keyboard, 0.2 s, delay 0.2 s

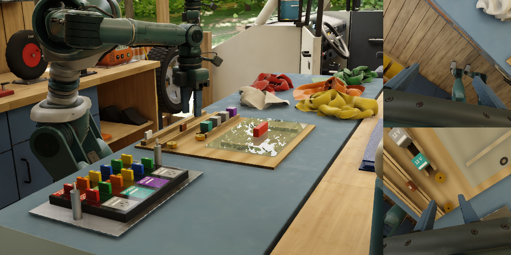R -11 327 1269, 0 100 0, 61 0 -79, 45. L 3 201 1916, 0 100 0, -3 0 -100, 110. Base. Camera 435, -1 29 96, 100 3 0

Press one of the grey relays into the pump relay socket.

R> d21 f7 w41 q7
